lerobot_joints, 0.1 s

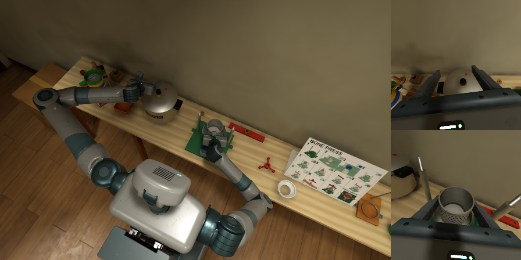R joints 36 23 -64 118 -4 -72 -127, 639 6 156, 82 29 -50, 35 -94 1, 97. L joints 99 74 -104 130 34 -67 -99, 644 425 346, 81 14 -57, 18 -98 0, 100. Torso joints 782. Base. Camera -34 -128 1411, 43 16 -89, 44 -90 5
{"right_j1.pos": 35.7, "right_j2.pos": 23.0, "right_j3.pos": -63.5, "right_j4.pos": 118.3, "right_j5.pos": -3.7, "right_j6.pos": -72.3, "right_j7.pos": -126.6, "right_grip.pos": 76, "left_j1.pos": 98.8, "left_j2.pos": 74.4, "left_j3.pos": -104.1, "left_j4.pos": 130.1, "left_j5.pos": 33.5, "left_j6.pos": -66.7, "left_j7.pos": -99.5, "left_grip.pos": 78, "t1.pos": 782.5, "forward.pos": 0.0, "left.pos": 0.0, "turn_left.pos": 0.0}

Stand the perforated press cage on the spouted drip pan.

{"right_j1.pos": 34.8, "right_j2.pos": 23.1, "right_j3.pos": -63.9, "right_j4.pos": 117.0, "right_j5.pos": -4.7, "right_j6.pos": -70.6, "right_j7.pos": -126.0, "right_grip.pos": 70, "left_j1.pos": 98.8, "left_j2.pos": 74.4, "left_j3.pos": -104.1, "left_j4.pos": 130.1, "left_j5.pos": 33.5, "left_j6.pos": -66.7, "left_j7.pos": -99.4, "left_grip.pos": 78, "t1.pos": 782.6, "forward.pos": 0.0, "left.pos": 0.0, "turn_left.pos": 0.0}
